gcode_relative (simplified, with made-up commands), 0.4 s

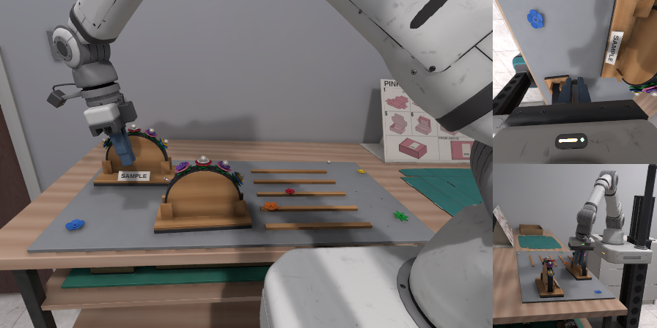R 453 462 128, 2 -22 -97, 100 3 1, 11. Base. Camera -102 277 367, 91 -12 -41, -10 -99 5

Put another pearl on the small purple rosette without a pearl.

G91 G1 X-43.0 Y-64.5 Z43.8 A-8.7 B0.0 C1.0 S8.4
